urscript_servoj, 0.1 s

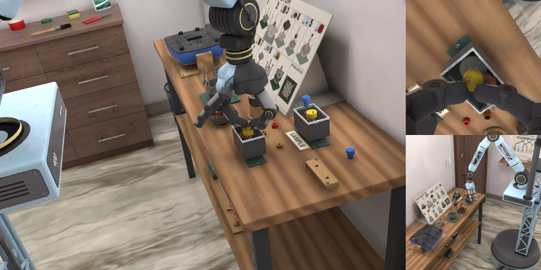R joints -4 36 12 122 -17 24 -107, 586 132 87, 0 0 -100, -73 68 0, 5, tips 0 -18 157, 30 122 159, 0 11 158, -30 122 159. Torso joints 567. Camera 345 -730 615, 12 85 -51, 96 -24 -16
servoj([-0.0739, 0.6211, 0.2045, 2.1272, -0.2970, 0.4203, -1.8759])
rq_move(247)
set_thumb([0.000, -0.018, 0.157])
set_index([0.030, 0.122, 0.159])
set_middle([0.000, 0.011, 0.158])
set_ring([-0.030, 0.122, 0.159])
set_torso([0.567])

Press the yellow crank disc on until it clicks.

servoj([-0.0774, 0.6301, 0.2006, 2.1258, -0.3003, 0.4128, -1.8729])
rq_move(241)
set_thumb([0.000, -0.016, 0.157])
set_index([0.030, 0.125, 0.157])
set_middle([0.000, 0.015, 0.160])
set_ring([-0.030, 0.125, 0.157])
